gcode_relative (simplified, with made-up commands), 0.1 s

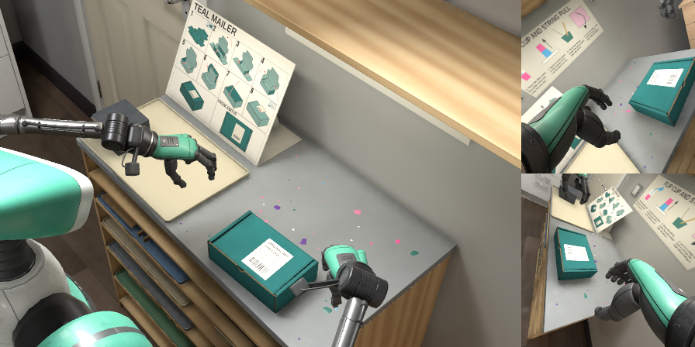R 531 -209 1004, 10 14 -99, 57 80 17, 62, tips 15 8 125, 21 85 126, 4 85 125, -13 86 122, -28 88 109. L 508 205 994, 27 -15 -95, -83 46 -31, 52, tips 15 -13 125, 24 -80 126, 7 -80 125, -10 -40 66, -21 -39 59. Base. Camera -95 -719 2083, 47 54 -70, 76 -65 1

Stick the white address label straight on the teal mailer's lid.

M2
